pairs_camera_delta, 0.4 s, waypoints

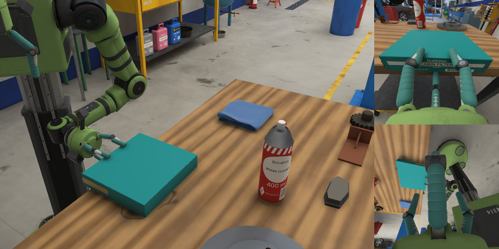R -341 -82 621, 2 86 52, -98 12 -16, 102. L -194 83 906, 83 28 -48, -48 -5 -87, 57. Camera 566, -2 -86 -52

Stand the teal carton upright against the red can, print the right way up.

R: position x=+0 y=+0 z=+0 | L: position x=+32 y=-15 z=-60 rotation rx=+3.8 ry=-0.5 rz=+6.4 grip=-10
